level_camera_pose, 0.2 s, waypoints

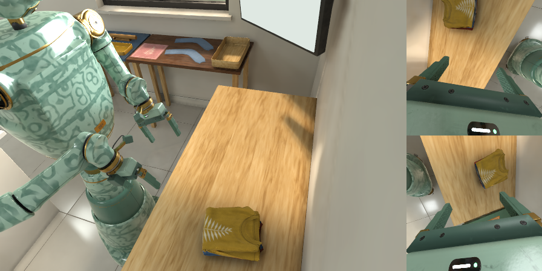R -250 677 469, 42 91 2, 87 -40 -27, 110. L -202 677 683, 36 91 -22, -90 40 18, 110. Base. Camera 1015, -6 71 70, 100 9 0
R437669367542591502587460473110 L450669421536591478410540518110 B500500500

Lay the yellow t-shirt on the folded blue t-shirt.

done
